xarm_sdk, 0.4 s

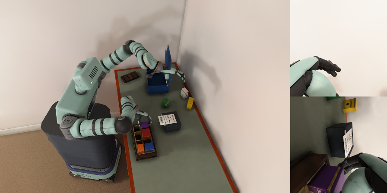R 495 -23 847, 20 -58 -79, 94 33 -1, 47, tips 12 9 105, 20 68 106, 6 68 105. L 660 41 1208, 47 -17 -87, -88 -11 -45, 75, tips 13 4 105, 20 -83 106, 6 -82 105. Base. Camera 609 -734 1956, -10 65 -75, 99 15 0
right.set_servo_cartesian([495.1, -23.3, 846.8, -179.6, 37.7, 109.8])
right.set_gripper_position(496)
right.move_thumb(12.1, 8.6, 104.6)
right.move_index(20.0, 68.1, 105.6)
right.move_middle(5.6, 68.3, 105.3)
left.set_servo_cartesian([659.8, 40.7, 1207.5, -152.4, -11.4, -89.0])
left.set_gripper_position(787)
left.move_thumb(12.7, 4.4, 104.7)
left.move_index(20.2, -83.1, 105.7)
left.move_middle(5.8, -82.5, 105.5)
base.move(0.0, 0.0, 0.0)

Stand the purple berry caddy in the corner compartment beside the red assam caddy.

right.set_servo_cartesian([496.2, -23.8, 836.7, -179.7, 38.3, 109.6])
right.set_gripper_position(348)
right.move_thumb(12.1, 14.4, 104.6)
right.move_index(20.0, 64.9, 105.6)
right.move_middle(5.5, 65.2, 105.3)
left.set_servo_cartesian([659.9, 40.4, 1207.5, -152.4, -11.4, -89.0])
left.set_gripper_position(782)
left.move_thumb(12.8, 3.7, 104.6)
left.move_index(20.2, -82.4, 105.7)
left.move_middle(5.7, -82.7, 105.4)
base.move(0.0, -0.1, 0.0)
